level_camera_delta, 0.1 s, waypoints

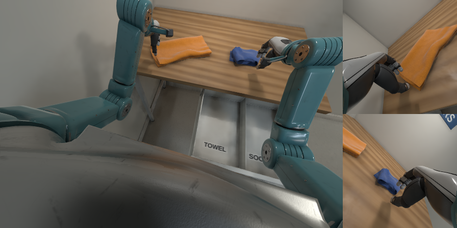R 372 348 398, 8 96 28, 20 -29 94, 36, tips 15 21 124, 21 72 125, 4 73 125. L -67 341 470, 1 100 10, -6 10 -99, 40, tips 15 -20 124, 21 -74 125, 4 -75 125. Base. Camera 1284, 0 91 40, 100 0 0

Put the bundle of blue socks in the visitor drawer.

R500501500500500500501t500500500i500500500 L499500500500500500499t500500500i500501500m500501500 B501495521
